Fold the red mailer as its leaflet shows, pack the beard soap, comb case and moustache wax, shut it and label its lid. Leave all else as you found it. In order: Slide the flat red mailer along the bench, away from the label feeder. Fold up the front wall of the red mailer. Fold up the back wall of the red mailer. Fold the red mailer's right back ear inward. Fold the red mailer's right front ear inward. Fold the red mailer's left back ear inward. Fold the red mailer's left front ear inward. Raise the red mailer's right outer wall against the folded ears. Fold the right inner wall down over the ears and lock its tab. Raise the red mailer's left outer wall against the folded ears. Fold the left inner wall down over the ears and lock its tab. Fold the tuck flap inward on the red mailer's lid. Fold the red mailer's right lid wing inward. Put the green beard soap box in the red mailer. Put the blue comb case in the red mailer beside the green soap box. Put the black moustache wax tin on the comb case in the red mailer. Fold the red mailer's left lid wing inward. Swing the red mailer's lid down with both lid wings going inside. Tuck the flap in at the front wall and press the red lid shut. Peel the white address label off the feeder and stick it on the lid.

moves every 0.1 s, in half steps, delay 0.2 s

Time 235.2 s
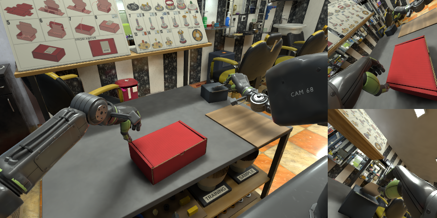C529 R581590477476544587488410542000t514540624i524550626m506552625r490543556l478542551e653587373 L473595378507598519466521408036t515479625i521428625m504428625r487427622l473425609e430567279

R510438459
R507452469
R502476484
R500494496
hold
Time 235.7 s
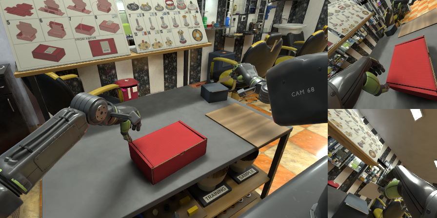C529 R584576467476544587488410542000t514540624i524550626m506552625r490543556l478542551e658583368 L473595378507598520466521408036t515479625i521428625m504428625r487427622l473425609e430567279

hold
B496500500
B483499500
B468499500
B459499500
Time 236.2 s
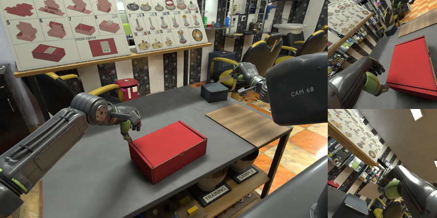C529 R584576467476544587488410542000t514540624i524550626m506552625r490543556l478542551e659583368 L473595378507598519466520408036t515479625i521428625m504428625r487427622l473425609e430567278

B460499500
B470499500
B487499500
hold
hold
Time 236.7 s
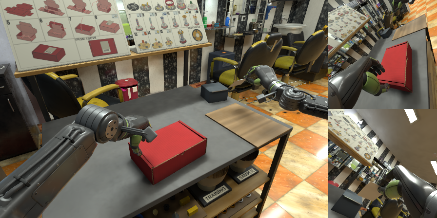C529 R595574449476543587488410541000t514540624i524550626m506552625r490543556l478542551e669583352 L484594359506598520466521408036t515479625i521428625m504428625r487427622l473425609e440567262

hold
hold
hold
hold
hold
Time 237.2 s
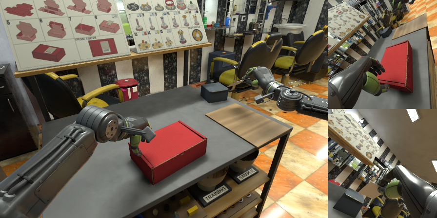C529 R593576451476544587488410542000t514540624i524550626m506552625r490543556l478542551e669583352 L483595362507598519466520408036t515479625i521428625m504428625r487427622l473425609e440567262

hold
hold
R465496471500496500500 L496498500500504500500
R432496445500492500500 L492498503500508500500
R415498436500490500500 L489498507502508500500
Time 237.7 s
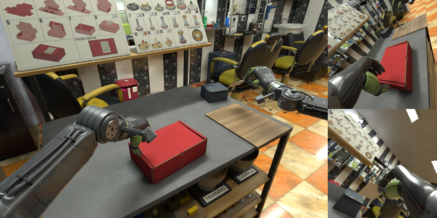C529 R594576451476544587488410542000t514540624i524550626m506552625r490543556l478542551e669583352 L483595361507598519466521408036t515479625i521428625m504428625r487427622l473425609e440567262

R415498438500490500500 L487498507502508500500
R417498438500492500500t502512495m500495498 L489500507500508500500
R419498438500492500500e469498529 L491500507500508500500
R419498438500490500500e465498530 L491498507500508500500
R419498438500490500500e459498532 L491498507500510500500
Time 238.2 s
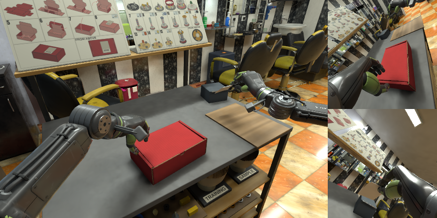C529 R573576435469544584485410541000t514540624i524550626m506552625r490543556l478542551e663584357 L480595364508598519460521411036t515479625i521428625m504428625r487427622l473425609e440568264

R417500438500490500500e451500535 L491498507500510500500
R417498438500490500500e447504536 L489500507502508500500
R419498438500490500500e439502536 L491500507502508500500
R419498438500490500500 L491498507500508500500e503506510
R419498438500490500500 L491498507500508500500e503500512
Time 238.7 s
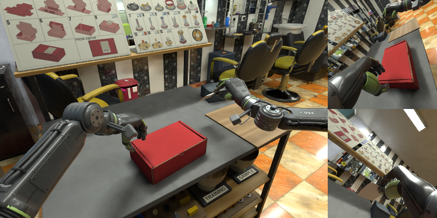C529 R553576420462544582481410540000t514540624i523549625m507552625r490543556l478542551e651584365 L478595366510598518453521414036t515479625i521428625m504428625r487427622l473425609e440570267

R419496438502492500500 L491496507500508500500
R419502438500492500500 L491502507500508500500
R419500440500490500500 L491498507500508500500
R419498440500490500500 L496498502
R423500440500490500500e413500511 L500498500
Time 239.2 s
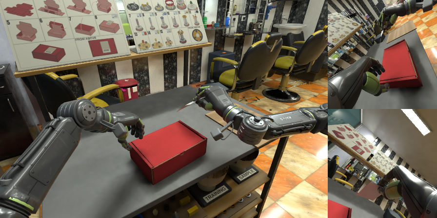C529 R529576401455544578478410538000t514540624i523549625m507552625r490543556l478542551e631584374 L475596369511598518446521419036t515479625i521428625m504428625r487427622l473425609e441572270

R434518444500492500500e424504506
R449534453500494500500
R477542468
R500544480
R514538482
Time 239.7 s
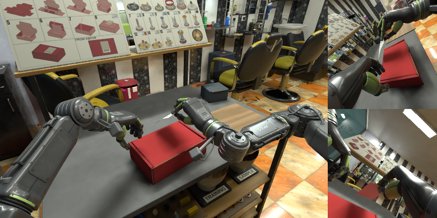C529 R509580385449544574475410536000t514540624i523549625m507552625r490543556l478542551e609586376 L474596369512598517444521420036t515479625i521428625m504428625r487427622l473425609e442572271

R518536480498498498500
R516538480e504516496
R514538480496500496500
R512538481494500497500
R511536485493500495500
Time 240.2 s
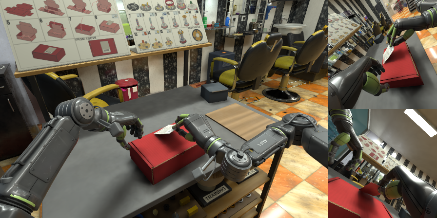C529 R511591381449545573474411537000t514540624i523549625m507552625r490543556l478542551e609593375 L474596369512598517444521420036t515479625i521428625m504428625r487427622l473425609e442572271

R507522491
hold
Rt503513496
hold
hold
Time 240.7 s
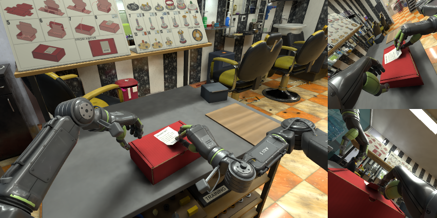C529 R513600377450550571471413540000t514540624i523549625m507552625r490543556l478542551e610597374 L474596369512598517444521420036t515479625i521428625m504428625r487427622l473425609e442572271

hold
R504498500 L504496500
hold
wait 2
R502498496500506500500 L536500520496504504500
R501498494500512500500 L571504541491508507500
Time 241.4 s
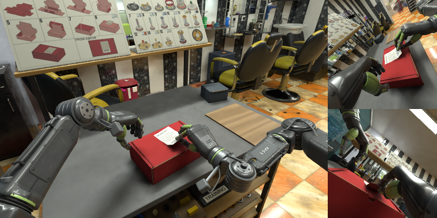C529 R513600377450550571471413540000t515540624i523549625m507552625r490543556l478542551e610597374 L474596369512598517444521420036t515479625i521428625m504428625r487427622l473425609e442572271

R504498496500514500500e468500499 L584506552487508509500e549472583
R504498496500512500500 L582504552487508511500
L581502548489508511500
L581508546491506509500
R502498498i499494498m499494497 L568522539493506507500
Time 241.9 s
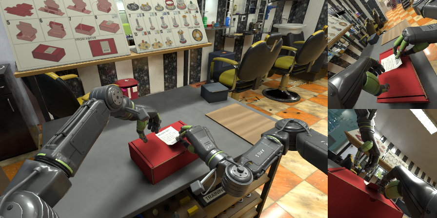C529 R514600377457550575474413543000t515540624i523549625m507552625r490543556l478542551e604597374 L490597380506599508438510422036t515479625i521428625m504428625r487427622l473425609e451567287

L553536531493506507500
L526536515
L506526501e502506504
L496518496
L493522495
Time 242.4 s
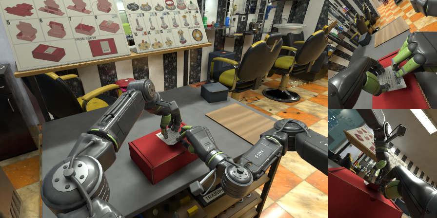C529 R514600377457550575475413543000t515540624i525549625m506552625r490543556l478542551e603597374 L505604389500600500434500425036t515479625i521428625m504428625r487427622l473425609e464568302

L493530495
L493536495
R500494496500500502500 L496536496
Lt499502501m499501501
Lt499501500m499500500
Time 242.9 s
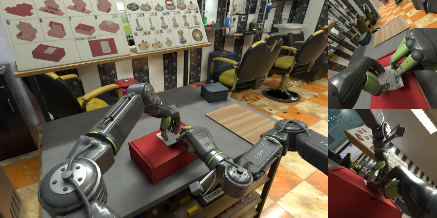C529 R514600377458550575475414543000t515539625i525549625m506551625r490543556l478542551e604598374 L505606389500600501434501425035t516477624i521428625m504427625r487427622l473425609e463568302

R500492496500500500500 L496536496t499496500i500502500
Lt500493499i500504500m500501500
Lt500491499i500505499m500502500
Rt502511496i498496498m500497498 Lt500490499
Rt501504499i499499500m500499500 Lt500491499
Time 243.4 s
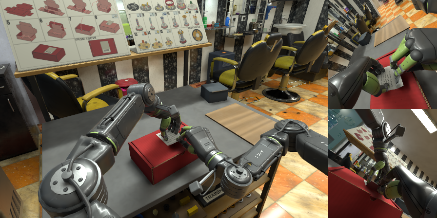C529 R514600377458551575475414544000t515539625i525549625m506551625r490543556l478542551e603598374 L505606389500600501434501425035t516477623i521427625m504427625r487427622l473425609e463568302

R498492496t500499500i500501500m500501500 Lt500493499
R498490498t500497500i501506502m500504500 Lt500495500i500500501
R498492498t501496499i500503500m500506500 Lt499497500i500499501m500501501
R498494500t501492499i501516500m500510500r500500503l500499502 Lt499498501i500498501
Rt502493499i500512501r500499504l501498506 Lt499499501
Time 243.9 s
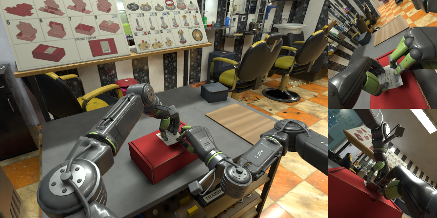C529 R514600377458550575475414544000t514535625i524548625m506552625r490543556l478542551e603598374 L504606388500600501434501425030t516475623i521432624m504428624r487427622l473425609e463568301

R501496494t502495499i500511501r500498507 Lt499500501
R507498485i499503500m500502501r500499504l500499502 Lt499501500i500497500
R508496479t502502499r500501503l500500502
R509494475i500499499m500501500r500500502l500500502 Lt499501501m500499501
R514492464498498500500t501504499r500500502 Li500497501
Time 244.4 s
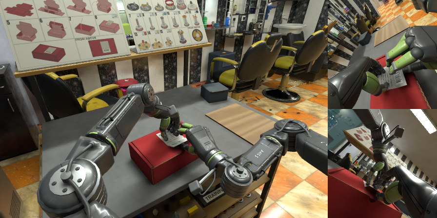C529 R514599376458550576475414544024t515524625i524563626m506562625r490541562l479539557e603598374 L504606389500600501434501425030t516476623i521432625m504429624r487427622l473425609e463568302

R519488454496498498500t501505499e488498499 Lt499497501i500499501m500499501
R521488452t500504499r500499501l500500501e484494500 Lt497495500
R517496468496500498500t499504500r500499501 Lt497497500
R509500485 Lt497499500
Rr500500501 Lt497500500i500499500
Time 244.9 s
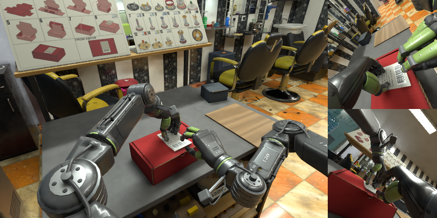C529 R518598368458551575475414545019t516528624i524562625m506562625r490541565l478539559e601598374 L505606388500600501435501424031t518476624i521430625m504429625r487427622l473425609e463568302

hold
Lt497501501m500499501
Rl501500500
hold
R498502504
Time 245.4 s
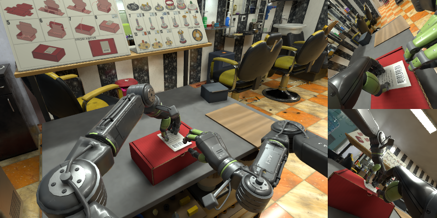C529 R520598365458552574474415546016t515531624i524562625m506562625r490540566l478539559e600598373 L505606388500600501435501424032t518476623i521430625m504429625r487427622l473425609e463568301

R497504506
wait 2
Lt497502500
hold
R503500508498498498500t500493500i500507500m500507500
R521494526498484498500t500486500i500515500m500514500 Lt497501501
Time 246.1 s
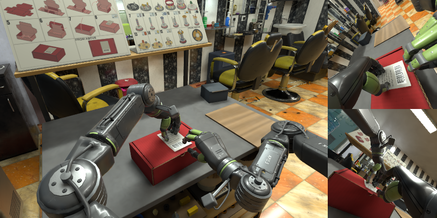C529 R519599366458552574474415546016t515531624i524562625m506562625r490540566l479539559e600598373 L505606388500600501434501424032t518476624i521429625m504429625r487427622l473425609e463568302

R543486544496470498500m500513500 L496530500t497498500i500500501
R556482553494464497500e678452490 L500504500t497497500i500501500m500500501
R554482553493464495500 L505478493500500500500
R542480554491464491500 L518472476t499503501i500497500m500498500
R532478553488466485500 L530478455500502500500i500497500m500498500
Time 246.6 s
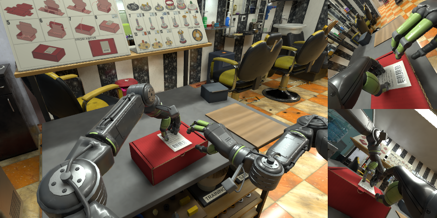C529 R525597372449555566466416543042t515519624i524576625m506575625r490540566l479539559e626593374 L505606388500600501434501425031t517476623i521430625m504429625r487427622l473425609e463568302

R528478555488468483500 L534492444e482484480
R524478558488470483500 L531498451500502500500e484484480
R520480554488472483500 L519506468498502500500t500501500
R515482547488476485500 L507512487
R512484539491480489500 L501512494
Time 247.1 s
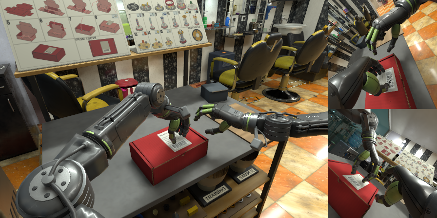C529 R535593388440569540441427535045t515517624i524577625m506577625r490540566l479539559e655580363 L512602379500600501433501425035t515478624i521428625m504427625r487427622l473425609e459564296

R507488525495484492500e497444492 L500508496
R506490516497488494500e495446492 L500504496
R505492514495490492500e491452495 L500502496
R506492516495492494500e487454495 L498504496
R506492521497496494500e490468497
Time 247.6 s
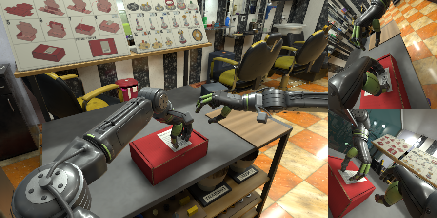C529 R538590398441577525428436528045t515517624i524577625m506577625r490540566l479539559e656566360 L513605377500600500433500426036t515478624i521428625m504427625r487427622l473425609e458565296

R506492519497494492500e492492503 L498504496
R503494508497492494500e496504504 L500506496
R500494500e500504502 L498512496
Re498502502 L498514496500500500500
hold
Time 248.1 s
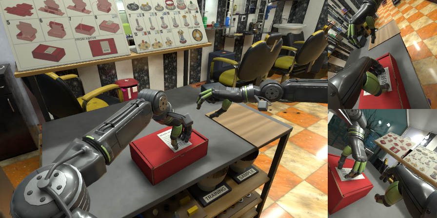C529 R539588403444581519423441526045t515517624i524577625m506577625r490540566l479539559e654560360 L513606377500600500433500426036t515478624i521428625m504427625r487427622l473425609e458565296

L498514496
hold
L493494495m500501501
L489458493500498500500
L468436485504496496500
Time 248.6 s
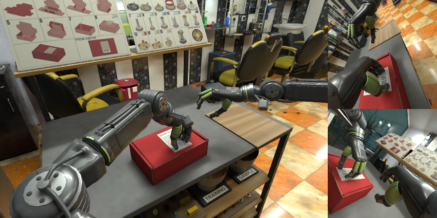C529 R539588403444581518423442525045t515517624i524577625m506577625r490540566l479539559e654560360 L513606377500600501433501426036t515478624i521428625m504427625r487427622l473425609e458565296

L439448470508492495500
L417472460509488493500m500500499e449502435
L412480461509488493500e450508429
L412482463507488493500e457514432
L414484463507488493500m500499500e461518430
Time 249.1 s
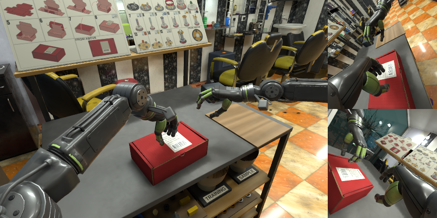C529 R539588403444581518423441525045t515517624i524577625m506577625r490540566l479539559e654560360 L499595371504600506439507421036t515479624i521428625m504428625r487427622l473425609e451563285

L414484461507488493500e467514433
L414482461509490493500e471516433
L434486469508492495500
L468494485
hold
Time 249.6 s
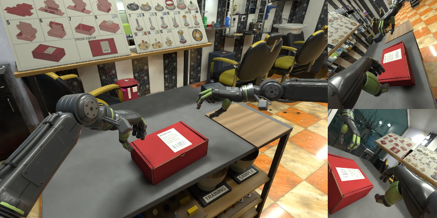C529 R539588403444581518423442525045t515517624i524577625m506577625r490540566l479539559e654560360 L476591361509598515448517416036t515479624i521428625m504428625r487427622l473425609e441567266

L502498500
hold
hold
hold
R501496494
R501494492 L500498498
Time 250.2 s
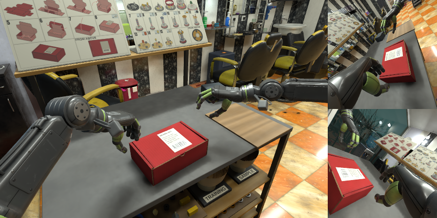C529 R539588403444581518423442525045t515517624i524577625m506577625r490540566l479539559e654560360 L473591360509598515449518416036t515479624i521428625m504428625r487427622l473425609e440568263

hold
hold
hold
hold
hold
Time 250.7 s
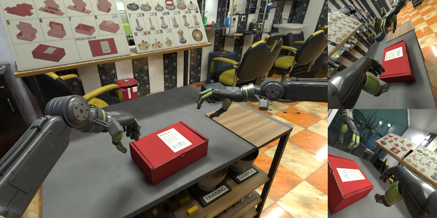C529 R539588402444581518423442525045t515517624i524577625m506577625r490540566l479539559e654559359 L473591360509598515449518416036t515479624i521428625m504428625r487427622l473425609e440568263

hold
hold
hold
hold
hold
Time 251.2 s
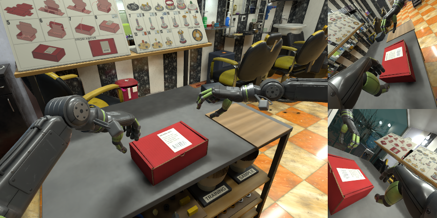C529 R539588402444581518423442525045t515517624i524577625m506577625r490540566l479539559e654559360 L473591360509598515449518416036t515479624i521428625m504428625r487427622l473425609e440568263

done
